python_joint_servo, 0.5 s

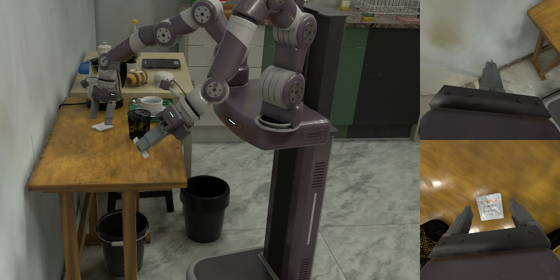R joints 37 36 73 18 -162 -50 -76, 482 -443 786, 20 13 -97, 48 -88 -2, 82. L joints 22 -11 49 115 129 31 -16, 466 258 992, 78 -11 -61, -52 -67 -54, 0. Torso joints 669. Base. Camera 696 1346 1512, -32 -85 -41, -94 33 4
right.servo_j([0.646, 0.628, 1.274, 0.306, -2.836, -0.871, -1.331])
right.gripper.move(0.082)
left.servo_j([0.388, -0.197, 0.849, 2.010, 2.253, 0.538, -0.279])
left.gripper.move(0.000)
torso.move(0.669)
base.move(0.000, 0.000, 0.000)

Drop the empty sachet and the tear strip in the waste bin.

right.servo_j([0.638, 0.702, 1.250, 0.290, -2.841, -0.830, -1.330])
left.servo_j([0.386, -0.195, 0.849, 2.008, 2.254, 0.536, -0.279])
